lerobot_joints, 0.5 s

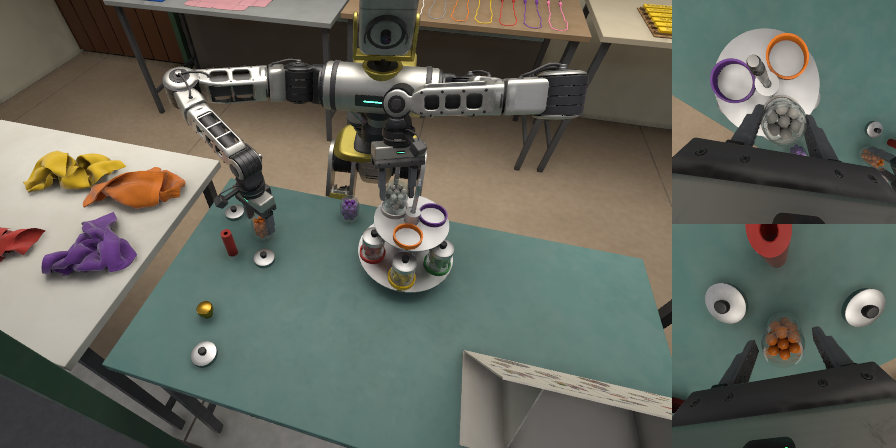R joints 107 71 -120 126 -94 76 -94, 339 -284 54, -1 0 -100, -52 -85 1, 76. L joints 123 27 -97 127 -80 87 -65, 337 74 219, 33 10 -94, 29 -96 0, 55. Torso joints 339. Base. Camera 967 53 832, -64 -13 -76, -18 98 -2
{"right_j1.pos": 106.6, "right_j2.pos": 70.9, "right_j3.pos": -119.8, "right_j4.pos": 126.1, "right_j5.pos": -93.6, "right_j6.pos": 76.1, "right_j7.pos": -94.2, "right_grip.pos": 69, "left_j1.pos": 123.0, "left_j2.pos": 26.8, "left_j3.pos": -97.2, "left_j4.pos": 127.5, "left_j5.pos": -79.7, "left_j6.pos": 87.2, "left_j7.pos": -65.0, "left_grip.pos": 50, "t1.pos": 338.8, "forward.pos": 0.0, "left.pos": 0.0, "turn_left.pos": 0.0}

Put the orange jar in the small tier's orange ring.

{"right_j1.pos": 105.2, "right_j2.pos": 70.6, "right_j3.pos": -120.3, "right_j4.pos": 125.9, "right_j5.pos": -95.1, "right_j6.pos": 74.6, "right_j7.pos": -93.7, "right_grip.pos": 69, "left_j1.pos": 122.3, "left_j2.pos": 26.5, "left_j3.pos": -97.8, "left_j4.pos": 127.9, "left_j5.pos": -80.8, "left_j6.pos": 86.7, "left_j7.pos": -64.2, "left_grip.pos": 45, "t1.pos": 338.8, "forward.pos": -0.2, "left.pos": 0.0, "turn_left.pos": 0.0}
